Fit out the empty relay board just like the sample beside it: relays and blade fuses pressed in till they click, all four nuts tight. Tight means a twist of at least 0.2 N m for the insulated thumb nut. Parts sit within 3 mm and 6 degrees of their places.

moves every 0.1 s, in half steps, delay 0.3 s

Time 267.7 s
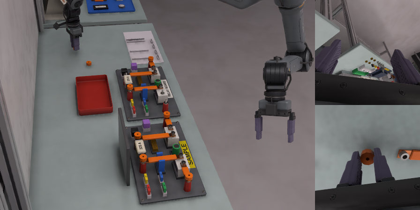C538 R400766709500600500443500582026e457646709 L607717488507586449582466454094e649698589

R578470419500432498500
R578470419500432498500
R580472419500432498500
R580474419500430500500
R578476419500430500500e493490489
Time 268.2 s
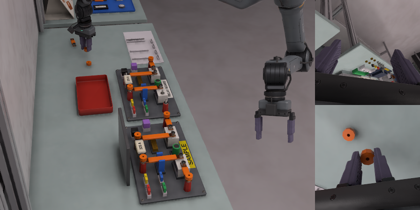C538 R420757689500600500409500542026e459633721 L607717488507586449582466454094e649698589

R578476419500432498500e487494477
R578476419500432498500e484498470
R581480421500432498500
R580482419500432498500
R580486417500432500500
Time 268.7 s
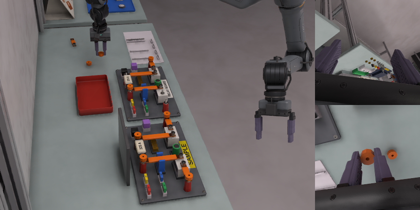C538 R444749664500600500404500471026e457630718 L607717488507586449582466454094e649698589

R580490419500432500500
R577496422500436500500e477512416
R564506435500446498500e483512415
R548514451500458498500e490514437
R527512472500474500500
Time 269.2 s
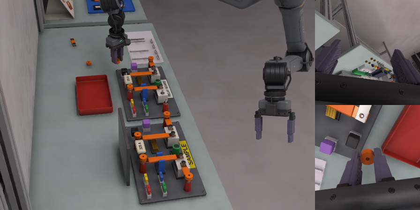C538 R464745644500600500437500422026e452632706 L607717488507586449582466454094e649698588

R513506488500490500500
R503502496500498500500
hold
hold
hold
